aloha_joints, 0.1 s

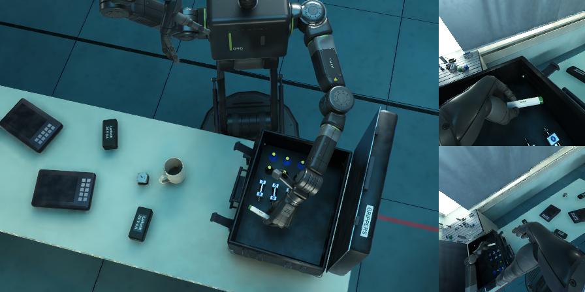R joints 163 39 -91 84 -66 110 -48, 321 -176 791, 45 62 -64, 49 -77 -41, 96, tips 15 -12 123, 21 106 124, 4 106 125, -13 107 122, -28 104 102. L joints 80 14 -74 42 96 -52 4, 671 30 255, -16 -40 -90, -92 40 -1, 3, tips 15 -33 124, 19 -59 125, 6 -45 63, -10 -41 57, -22 -41 51. Torso joints 339. Camera 1208 -51 2073, -41 -4 -91, 3 100 -5
[1.397, 0.240, -1.296, 0.737, 1.684, -0.903, 0.064, 0.04, 0.015, -0.033, 0.124, 0.019, -0.059, 0.125, 0.006, -0.045, 0.063, -0.010, -0.041, 0.057, -0.022, -0.041, 0.051, 2.844, 0.689, -1.582, 1.472, -1.147, 1.912, -0.832, 1.00, 0.015, -0.012, 0.123, 0.021, 0.106, 0.124, 0.004, 0.106, 0.125, -0.013, 0.107, 0.122, -0.028, 0.104, 0.102, 0.339]

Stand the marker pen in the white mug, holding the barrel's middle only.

[1.487, 0.284, -1.307, 0.817, 1.688, -0.983, 0.045, 0.00, 0.020, -0.053, 0.117, 0.019, -0.041, 0.118, 0.006, -0.045, 0.062, -0.010, -0.043, 0.056, -0.022, -0.042, 0.051, 2.843, 0.691, -1.582, 1.474, -1.147, 1.912, -0.831, 1.00, 0.015, -0.012, 0.123, 0.021, 0.106, 0.124, 0.004, 0.106, 0.125, -0.013, 0.107, 0.122, -0.028, 0.104, 0.102, 0.339]
